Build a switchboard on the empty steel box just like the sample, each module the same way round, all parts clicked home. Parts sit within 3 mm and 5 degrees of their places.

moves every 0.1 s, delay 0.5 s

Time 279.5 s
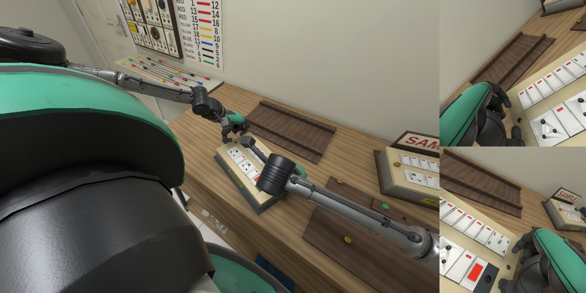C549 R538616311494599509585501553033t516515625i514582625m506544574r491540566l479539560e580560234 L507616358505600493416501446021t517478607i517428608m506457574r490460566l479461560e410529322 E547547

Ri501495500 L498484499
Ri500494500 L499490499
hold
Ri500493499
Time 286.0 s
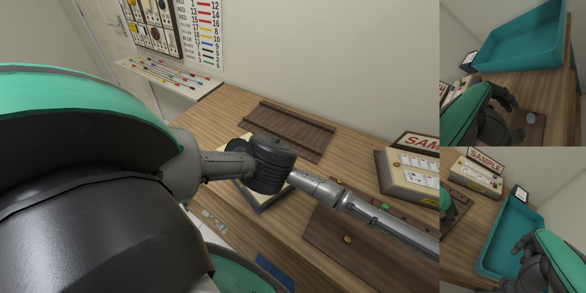C549 R635582199499600499573502568028t515517624i515577625m506544574r491540566l479539560e559526117 L607614240499600500400499494036t515479625i524428626m506428625r490460567l478461560e516566293 E547547

hold
hold
hold
hold
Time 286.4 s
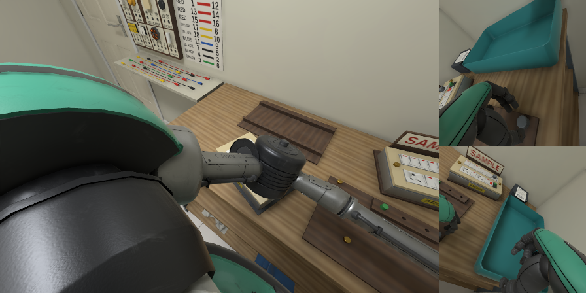C549 R635582199499600499573502568028t515517624i515577625m506544574r491540566l479539560e559526117 L609622239500600499400500495036t515479625i524428626m506428625r490460567l478461560e516567291 E547547

hold
hold
L498500500
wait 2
L499499499
L499494499
L499488499
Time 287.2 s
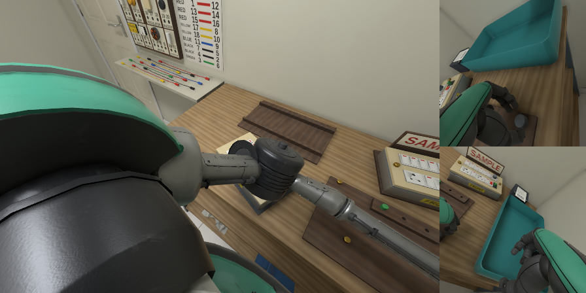C549 R635582199499600499573502568028t515517624i515577625m506544574r491540566l479539560e559526117 L609623240500600499400500495036t515479625i524428626m506428625r490460567l478461560e516568292 E547547

L498480499
L498473499
L498471500e507482507
L498473499e509477508
L499479499e507481505
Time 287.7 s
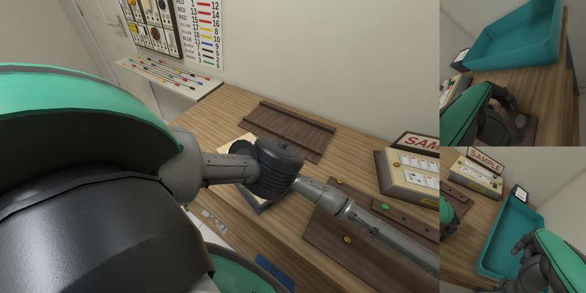C549 R635582199499600499573502568028t515517624i515577625m506544574r491540566l479539560e559526117 L609621240500600499400500495036t515479625i524428626m506428625r490460567l478461560e516567292 E547547

L499486499
L498493499
hold
hold
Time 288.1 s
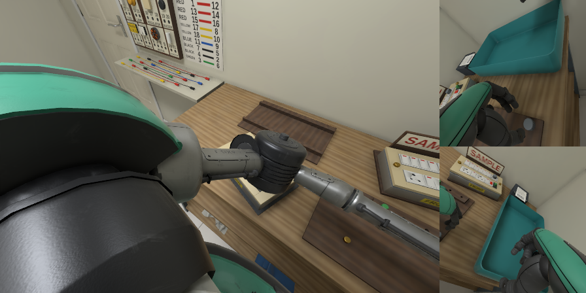C549 R635582199499600499573502568028t515517624i515577625m506544574r491540566l479539560e559526117 L609612240500600499400500495036t515479625i524428626m506428625r490460567l478461560e517563294 E547547

hold
L499507499
L499513499
L499522499
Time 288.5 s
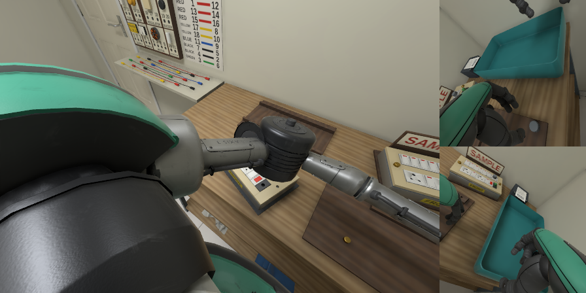C549 R635582199499600499573502568028t515517624i515577625m506544574r491540566l479539560e559526117 L608605240500600499400500495036t515479625i524428626m506428625r490460567l478461560e519558296 E547547

L499527499
L499530499501501500500
L499528500
L499522500
L498515500
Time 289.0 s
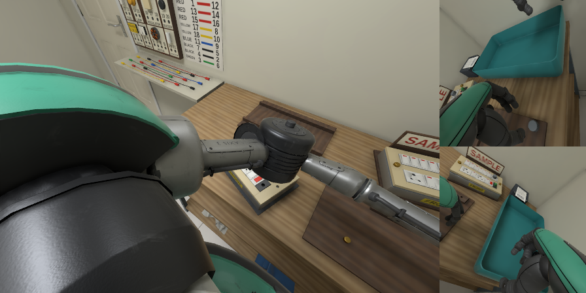C549 R635582199499600499573502568028t515517624i515577625m506544574r491540566l479539560e559526117 L609608240500600499400500495036t515479625i524428626m506428625r490460567l478461560e519560295 E547547

L498507499
hold
hold
L499506499
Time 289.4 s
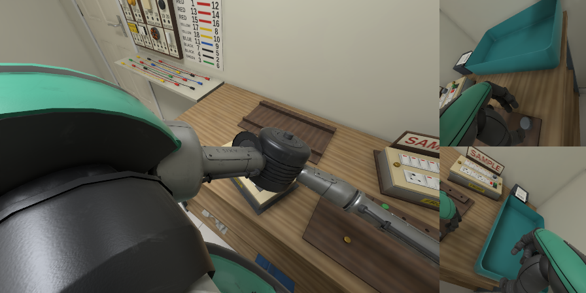C549 R635582199499600499573502568028t515517624i515577625m506544574r491540566l479539560e559526117 L609619240500600500400500496036t515479625i524428626m506428625r490460567l478461560e518564293 E547547

L499512499500499500500
L498514499e500502497
L498511499
L499506500
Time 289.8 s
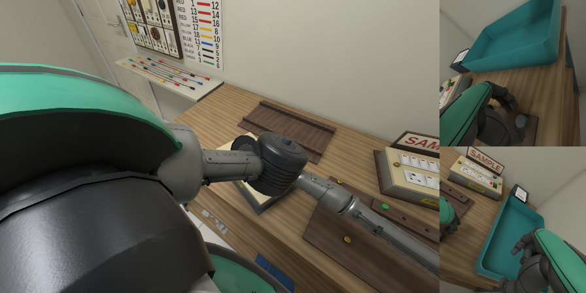C549 R635582199499600499573502568028t515517624i515577625m506544574r491540566l479539560e559526117 L609623240500600500400500496036t515479625i524428626m506428625r490460567l478461560e517565292 E547547

L498503499
hold
L498501499
hold
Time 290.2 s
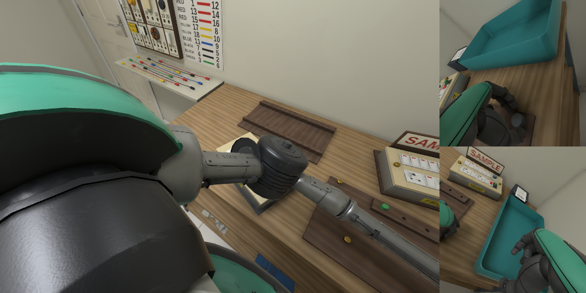C549 R635582199499600499573502568028t515517624i515577625m506544574r491540566l479539560e559526117 L609627240500600500400500495036t515479625i524428626m506428625r490460567l478461560e517566291 E547547

R499501499
Lt500496500i500503500m500503500
Lt500491500i500509500m500509500
Lt500488500i500512500m500512500
Lt500495499i500503499m500502499r500500499l501500499
Lt500500499i500502500m500501500
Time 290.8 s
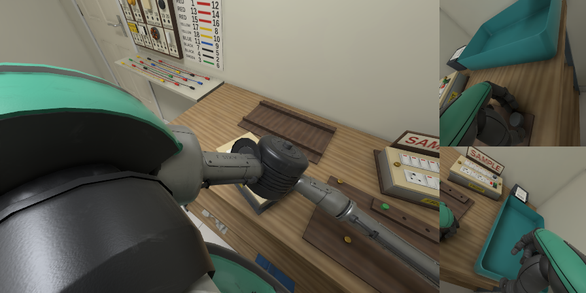C549 R635582199499600499573502568028t515517624i515577625m506544574r491540566l479539560e559526117 L609628240500600500400500495036t515479625i524428626m506428625r490460567l478461560e517566291 E547547

Lt500496499i500503499m500503499
Lt500492498i499506499m500506499r500500498l500500498
Lt501487497i499507498m500507498r500500497l500500497
L498499500r500500497
L498493500r500500497l501499497
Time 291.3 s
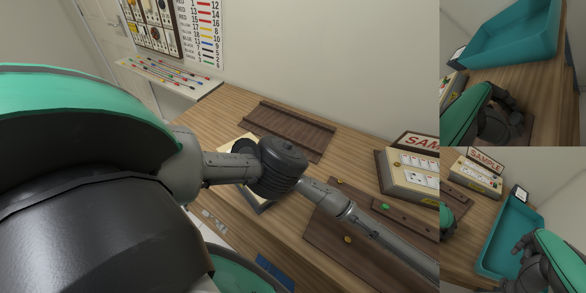C549 R635582199499600499573502568028t515517624i515577625m506544574r491540566l479539560e559526117 L609628240500600500400500495019t515471625i524437626m506436626r490460566l479461560e517566291 E547547

L498484500r500500497
L499475499r500500497l501499498
L498470500r500500497l500500498
L496472502
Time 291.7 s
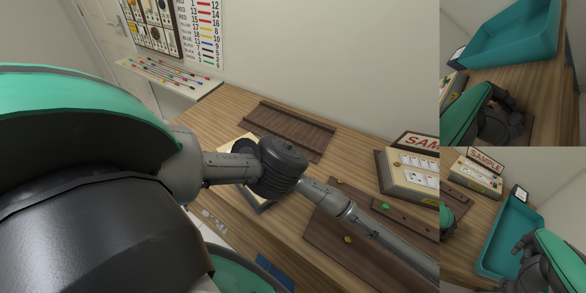C549 R635582199499600499573502568028t515517624i515577625m506544574r491540566l479539560e559526117 L609628240500600500400500495018t515470624i524438625m506437625r490460564l479461558e517566291 E547547

L493476505r500499497l500500498e500489511
L490483511500500500500
L485490516
L479496523500499500500r499499499l500499499
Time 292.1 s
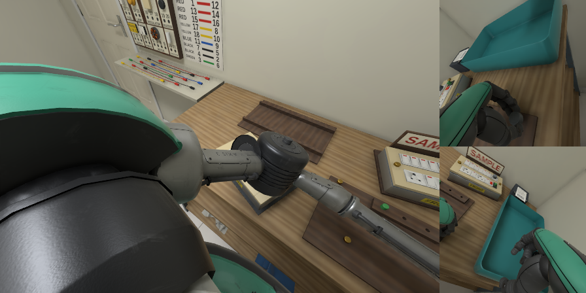C549 R635582199499600499573502568028t515517624i515577625m506544574r491540566l479539560e559526117 L609622240500600499400500495017t515470624i524438625m506438625r490460560l479460555e517564293 E547547

L474498529
L470499535e474500535
L467498537500499501500r500498499l500499499e470497536
L466498539e466497535
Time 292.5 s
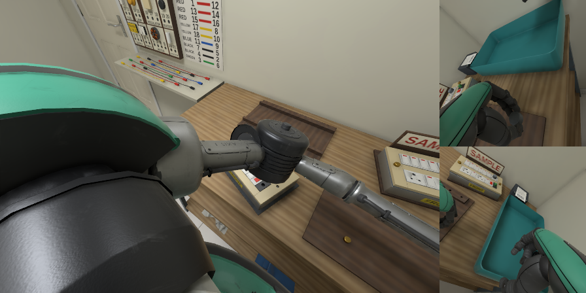C549 R635582199499600499573502568028t515517624i515577625m506544574r491540566l479539560e559526117 L607611242500600499400500495017t515470624i524438625m506438625r490459557l479460552e517561298 E547547

L466498539500499501500e463497532
L466499539500499501500e461496530
L466499539e460494527
L465499540500499501500e458493524
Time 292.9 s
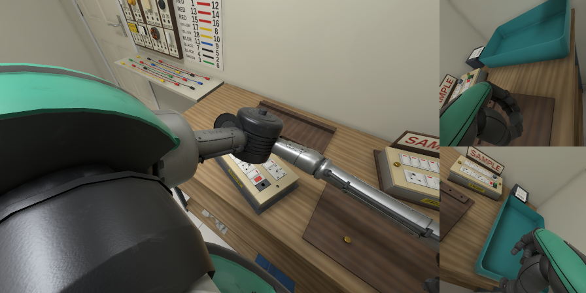C549 R635582199499600499573502568028t515517624i515577625m506544574r491540566l479539560e559526117 L596609256501600499400501494017t515470624i524438625m506438625r490459556l478459551e505561314 E547547

L465499539e457492521
L465499539500499501500e456490518
L466499539e456489515
L467498539501498500500e456487512
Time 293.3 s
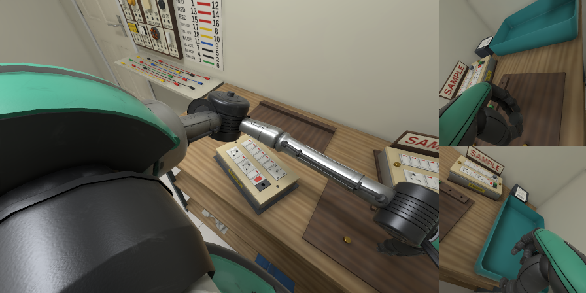C549 R635582199499600499573502568028t515517624i515577625m506544574r491540566l479539560e559526117 L584608270501600499400501492017t515470624i524438625m506438625r490457556l478458551e493560324 E547547

L466498539
L466498539500499501500
L466499539500499501500
L467499538
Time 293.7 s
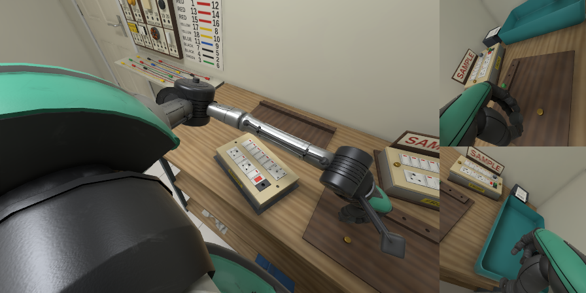C549 R635582199499600499573502568028t515517624i515577625m506544574r491540566l479539560e559526117 L570608286500600499400500491017t515470624i524438625m506438625r490457556l478458551e474557333 E547547

L468499536500499500500
L473499531
L478501524500499501500
L483506518500499501500
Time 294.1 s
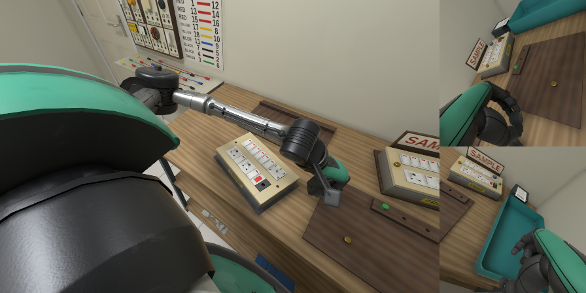C549 R635582199499600499573502568028t515517624i515577625m506544574r491540566l479539560e559526117 L555606305500600499401500489017t515470624i524438625m506438625r490457556l478458551e448550337 E547547

L487512514
L492515508
L495515503
L497510500
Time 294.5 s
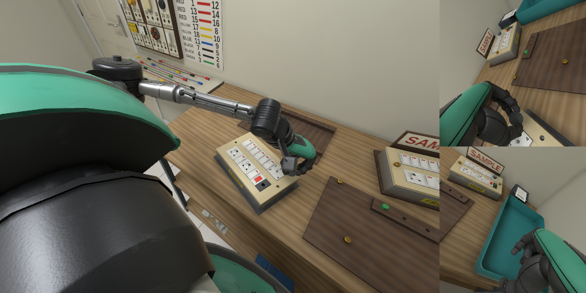C549 R635582199499600499573502568028t515517624i515577625m506544574r491540566l479539560e559526117 L544605317500600499401500488017t515470624i524438625m506438625r490457556l478458551e436545335 E547547

hold
hold
hold
hold
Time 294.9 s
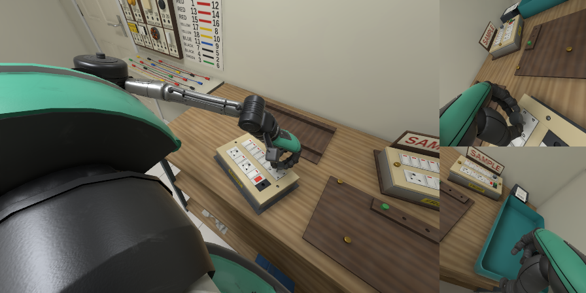C549 R635582199499600499573502568028t515517624i515577625m506544574r491540566l479539560e559526117 L539609324500600499401500487017t515470624i524438625m506438625r490457556l478458551e430543333 E547547

hold
L500501499
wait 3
L499505499
L499509498
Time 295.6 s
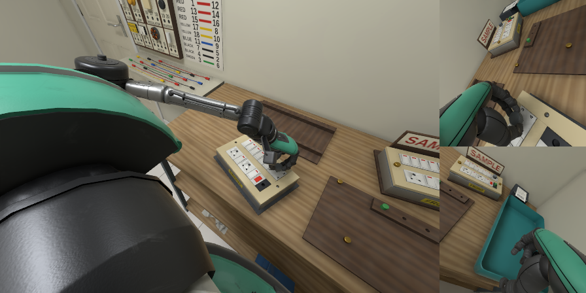C549 R635582199499600499573502568028t515517624i515577625m506544574r491540566l479539560e559526117 L538611324499600499401499487017t515470624i524438625m506438625r490457556l478458551e430544333 E547547

L499510498
L499508499
hold
L499505499
hold
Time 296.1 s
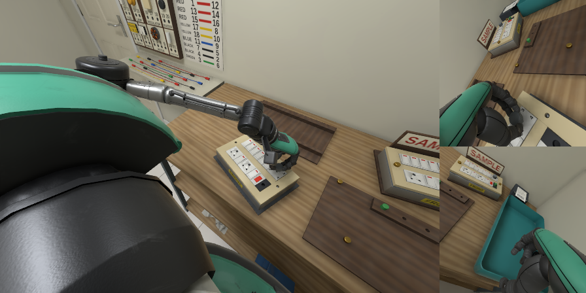C549 R635582199499600499573502568028t515517624i515577625m506544574r491540566l479539560e559526117 L538612324499600499401499487017t515470624i524438625m506438625r490457556l478458551e430545333 E547547

hold
hold
Lt501494499i500503500m500503499
Lt500501500i500501500m500501500
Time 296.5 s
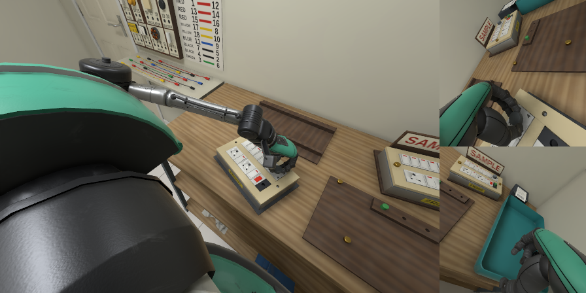C549 R635582199499600499573502568028t515517624i515577625m506544574r491540566l479539560e559526117 L538615324499600499401499487017t515470624i524438625m506438625r490457556l478458551e431545333 E547547

Li500499500m500499500
Lt500501500i500498500m500498500
Lt500501500i500497500m500497500
Lt500502500i500497500m500497500
